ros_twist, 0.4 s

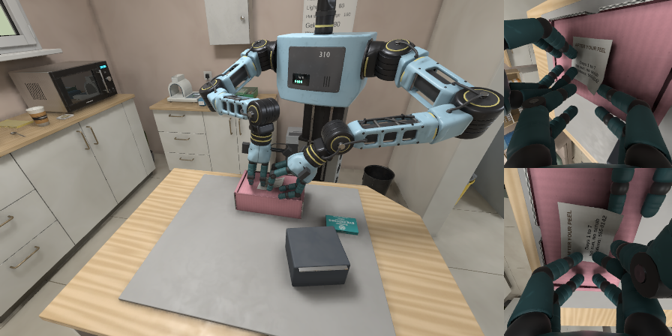R 458 -30 995, 5 -8 -100, 91 41 1, 12, tips 18 -15 131, 19 13 131, -19 14 131, -19 -14 131. L 475 49 1003, 27 -59 -76, -31 69 -65, 27, tips 18 19 130, 19 -23 131, -19 -23 131, -19 18 130. Base. Camera 951 290 1420, -69 -48 -54, -54 84 -4

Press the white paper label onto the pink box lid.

right_twist: {linear: {x: 0.000, y: 0.000, z: 0.000}, angular: {x: 0.00, y: 0.00, z: 0.00}}
right_gripper: {position: 0.017}
right_thumb: {thumb_x: 0.000, thumb_y: 0.003, thumb_z: -0.001}
right_index: {index_x: 0.000, index_y: 0.002, index_z: 0.000}
right_middle: {middle_x: 0.000, middle_y: 0.000, middle_z: 0.000}
right_ring: {ring_x: 0.000, ring_y: 0.000, ring_z: 0.000}
left_twist: {linear: {x: -0.017, y: 0.038, z: 0.024}, angular: {x: 0.00, y: 0.00, z: 0.00}}
left_gripper: {position: 0.052}
left_thumb: {thumb_x: 0.002, thumb_y: 0.023, thumb_z: -0.001}
left_index: {index_x: 0.000, index_y: -0.012, index_z: 0.000}
left_middle: {middle_x: 0.000, middle_y: -0.012, middle_z: 0.000}
left_ring: {ring_x: 0.000, ring_y: 0.025, ring_z: -0.002}
cmd_vel: {linear: {x: 0.000, y: 0.000}, angular: {z: 0.000}}
